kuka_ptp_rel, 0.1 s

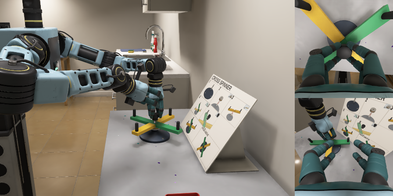R joints 46 83 -59 137 55 -28 115, 471 -156 230, 65 57 -51, 66 -75 0, 46, tips 19 -31 131, 19 31 131, -19 31 131, -19 -31 131. L joints 67 9 -70 71 63 -97 149, 516 10 106, 0 1 -100, 4 -100 -1, 11, tips 21 14 129, 19 -14 129, -19 -13 129, -19 13 129. Torso joints 717. Base. Camera 320 -1037 502, 15 95 -29, 99 -15 1

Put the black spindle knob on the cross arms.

R: GRIP(46.2)
L: PTP_REL {A1 -0.11, A2 -0.06, A3 -0.06, A4 -0.23, A5 -0.11, A6 0.20, A7 -0.13}
L: GRIP(0.0)
